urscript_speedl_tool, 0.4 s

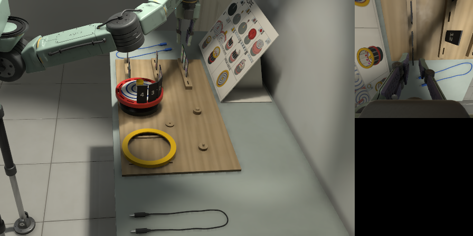R 86 705 1388, -1 100 -1, -99 -1 -12, 22. Base. Camera 826, 5 61 79, 100 -9 0

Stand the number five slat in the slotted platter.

speedl(in_tool([-0.006, -0.003, 0.002, 0.00, 0.00, -0.03]), a=5)
rq_move(208)
set_base([0.000, 0.000, 0.000])
